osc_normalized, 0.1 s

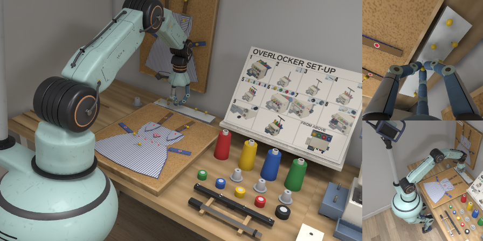R 612 37 34, 2 -2 -100, 100 -3 2, 7, tips 0 -10 146, 9 6 146, -11 7 146. Base. Camera -525 -574 668, 78 40 -49, 50 -86 9

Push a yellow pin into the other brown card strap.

[0.001, -0.007, -0.016, 0.000, 0.000, 0.000, 1.00, 0.000, 0.000, 0.000, 0.000, 0.000, 0.000, 0.000, 0.000, 0.000, 0.000, 0.000, 0.000]
